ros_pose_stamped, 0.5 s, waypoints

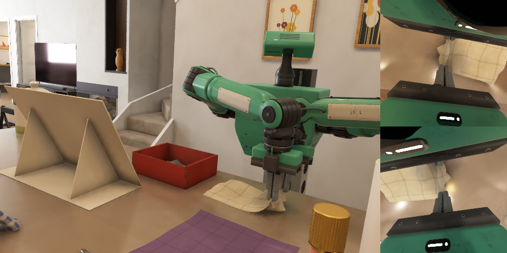R 598 187 972, -4 0 -100, 0 100 0, 2. L 515 188 969, 22 0 -98, -1 -100 0, 3. Base. Camera 1329 427 1286, -81 -55 -20, -57 82 6
right_pose: {position: {x: 0.5976, y: 0.1872, z: 0.9724}, orientation: {x: -0.002, y: -1.000, z: -0.001, w: 0.019}}
right_gripper: {position: 0.0022}
left_pose: {position: {x: 0.5147, y: 0.1880, z: 0.9691}, orientation: {x: -0.994, y: 0.007, z: -0.109, w: 0.001}}
left_gripper: {position: 0.0025}
base: {forward: 0.0000, left: 0.0000, turn_left: 0.000}

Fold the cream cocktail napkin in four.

right_pose: {position: {x: 0.5982, y: 0.2072, z: 0.9482}, orientation: {x: -0.002, y: -1.000, z: -0.002, w: 0.019}}
right_gripper: {position: 0.0046}
left_pose: {position: {x: 0.5149, y: 0.2071, z: 0.9455}, orientation: {x: -0.994, y: 0.007, z: -0.110, w: 0.001}}
left_gripper: {position: 0.0000}
